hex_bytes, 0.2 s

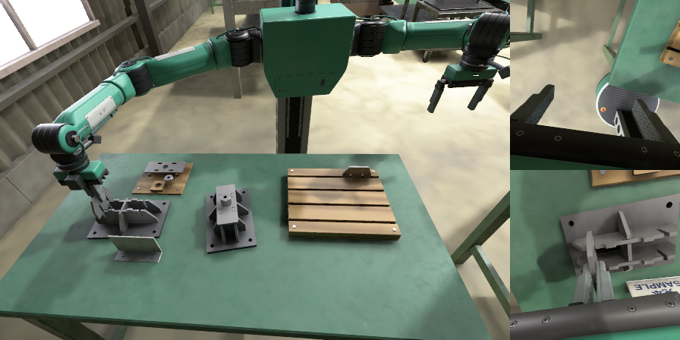R -487 544 497, 0 100 0, 100 0 -2, 6. L 563 427 696, 0 100 1, -100 0 -3, 110. Base. Camera 1476, -4 68 73, 100 6 0

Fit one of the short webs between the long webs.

80880483E800800800FFF800800800800800800000800800800
